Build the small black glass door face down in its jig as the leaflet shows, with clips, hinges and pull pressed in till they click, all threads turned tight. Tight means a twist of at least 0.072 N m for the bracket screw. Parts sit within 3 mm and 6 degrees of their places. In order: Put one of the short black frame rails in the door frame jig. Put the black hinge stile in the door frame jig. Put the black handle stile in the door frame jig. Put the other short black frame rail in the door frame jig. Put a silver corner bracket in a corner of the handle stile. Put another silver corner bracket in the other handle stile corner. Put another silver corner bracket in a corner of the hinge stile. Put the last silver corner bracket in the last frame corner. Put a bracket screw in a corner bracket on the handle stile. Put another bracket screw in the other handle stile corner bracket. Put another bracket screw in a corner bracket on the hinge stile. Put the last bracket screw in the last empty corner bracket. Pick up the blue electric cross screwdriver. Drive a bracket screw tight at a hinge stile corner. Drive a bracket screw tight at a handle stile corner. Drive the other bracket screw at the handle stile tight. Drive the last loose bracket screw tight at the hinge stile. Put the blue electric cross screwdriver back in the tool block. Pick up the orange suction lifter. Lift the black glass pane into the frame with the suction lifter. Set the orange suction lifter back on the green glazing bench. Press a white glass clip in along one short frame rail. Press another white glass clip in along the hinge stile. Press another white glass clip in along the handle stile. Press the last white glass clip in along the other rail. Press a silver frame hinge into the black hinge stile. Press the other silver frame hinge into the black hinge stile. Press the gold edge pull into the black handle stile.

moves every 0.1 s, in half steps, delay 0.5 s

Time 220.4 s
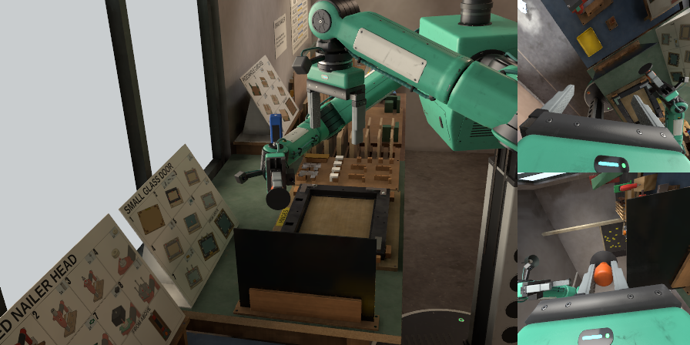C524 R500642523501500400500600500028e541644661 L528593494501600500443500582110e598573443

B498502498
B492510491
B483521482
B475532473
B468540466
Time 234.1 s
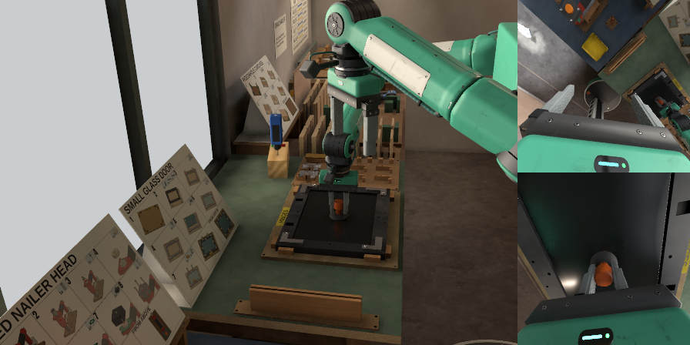C524 R546702611502600501403502523028e591604680 L535593481501600500466500594110e590573414

hold
hold
R503494503
hold
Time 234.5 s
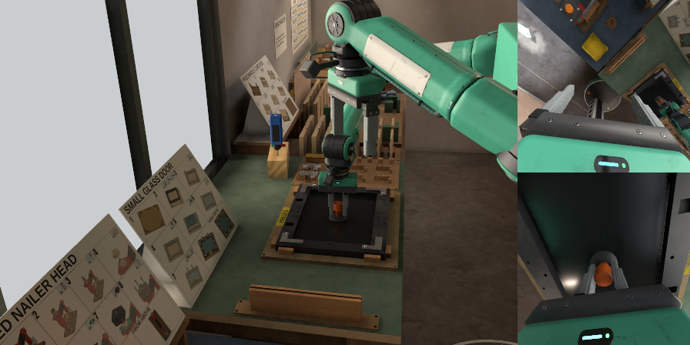C524 R546703612502600501403502523028e591605680 L535593481501600500466500594110e590573414

R501494501
hold
hold
hold
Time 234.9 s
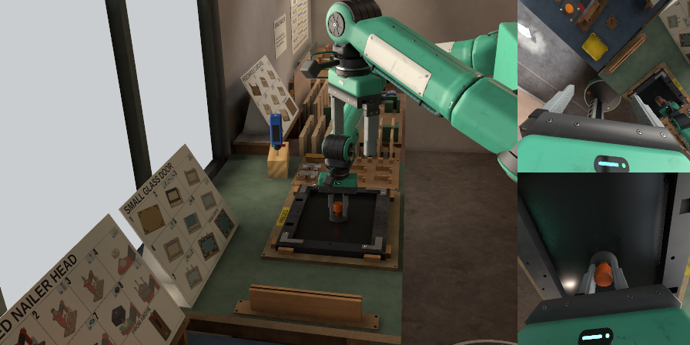C524 R546703612502600501403501523028e591605679 L535593481501600500466500594110e590573414

R504500502
R504510502
R504516502
hold
R503512503498502494500
R503508503497502484500
R503504503494502476500
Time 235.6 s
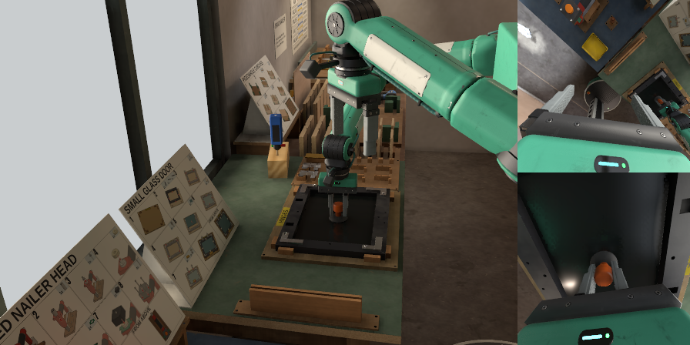C524 R546704612502600501403502523028e591605679 L535593481501600500466500594110e590573414

R504502502493500471500
R504502502493500468500
R504504502492500467500
R504506502493500471500
